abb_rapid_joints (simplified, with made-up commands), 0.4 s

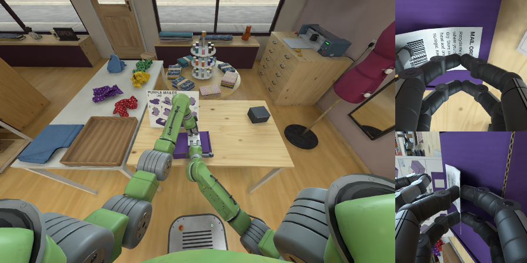R joints -38 -25 32 95 123 67 28, 522 -18 106, 85 0 -53, -53 0 -85, 0, tips 18 -7 146, 18 5 146, -18 5 146, -18 -7 146. L joints -17 24 42 37 56 -123 -118, 599 -19 126, -1 -24 -97, 100 0 -1, 0, tips 19 6 146, 18 -8 146, -18 -5 146, -18 8 146. Torso joints 740. Base. Camera 108 -6 780, 61 -4 -79, -7 -100 0
T_ROB_R: MoveAbsJ [-38.5,-25.2,31.6,95.5,122.6,67.1,28.0], v10, fine, tool0;
T_ROB_R: g_MoveTo 0.0;
T_ROB_R: Set_thumb [18.4,-6.6,145.8];
T_ROB_R: Set_index [18.4,5.0,146.2];
T_ROB_R: Set_middle [-18.4,4.7,146.3];
T_ROB_R: Set_ring [-18.4,-7.0,145.8];
T_ROB_L: MoveAbsJ [-16.8,23.7,42.4,37.3,56.1,-123.1,-118.0], v10, fine, tool0;
T_ROB_L: g_MoveTo 0.0;
T_ROB_L: Set_thumb [18.6,5.5,146.2];
T_ROB_L: Set_index [18.4,-7.5,146.2];
T_ROB_L: Set_middle [-18.4,-5.3,145.8];
T_ROB_L: Set_ring [-18.4,7.6,145.9];
Set_torso [740.5];
Set_base [0.0,0.0,0.0];

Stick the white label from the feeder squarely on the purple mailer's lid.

T_ROB_R: MoveAbsJ [-37.7,-24.9,32.8,95.0,125.1,70.1,24.2], v20, fine, tool0;
T_ROB_R: Set_thumb [18.4,2.1,141.7];
T_ROB_R: Set_index [18.4,-6.8,140.6];
T_ROB_R: Set_middle [-18.4,-5.7,141.9];
T_ROB_R: Set_ring [-18.4,6.6,139.0];
T_ROB_L: MoveAbsJ [-18.3,24.5,36.8,38.0,51.5,-115.4,-121.8], v100, fine, tool0;
T_ROB_L: g_MoveTo 0.3;
T_ROB_L: Set_thumb [18.6,2.6,144.9];
T_ROB_L: Set_index [18.4,-3.8,144.8];
T_ROB_L: Set_middle [-18.4,-1.6,144.3];
T_ROB_L: Set_ring [-18.4,4.4,144.0];
Set_base [0.1,0.0,0.0];
